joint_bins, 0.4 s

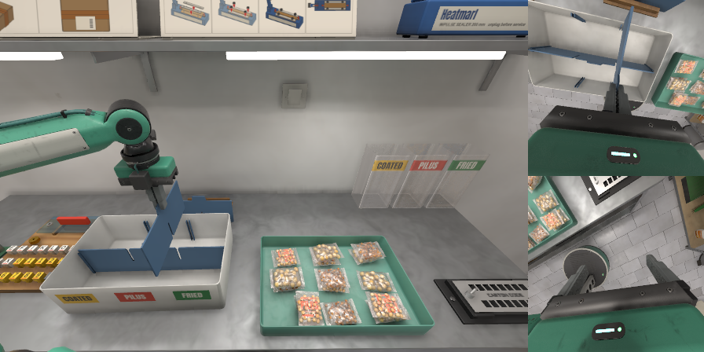R joints 61 107 -38 132 108 -94 29, 337 -470 1129, 15 -1 -99, 0 -100 1, 110. L joints 131 76 -118 123 104 -95 64, 438 386 1085, 1 0 -100, 33 -95 0, 3. Torso joints 629. Base. Head 17 34. Camera 137 26 1438, 79 24 -57, 29 -96 0

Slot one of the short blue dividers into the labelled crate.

128 128 128 128 128 128 128 255 122 130 126 131 122 134 129 0 128 128 128 128 128 128
